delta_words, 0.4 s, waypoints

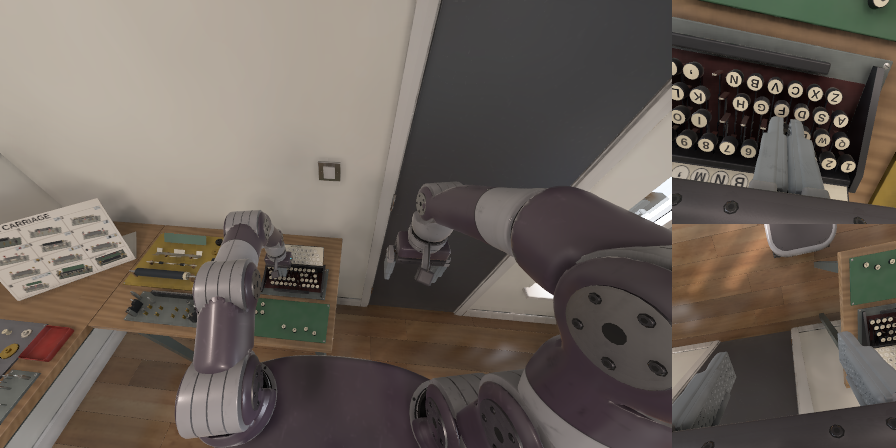R 172 487 286, 0 100 0, -100 0 9, 94. L -220 868 514, 0 100 0, -100 0 10, 5. Base. Camera 929, 0 74 67, 100 0 0

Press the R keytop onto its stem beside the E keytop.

R right 0 L down 4 tipaway 0 close 5 B500500500
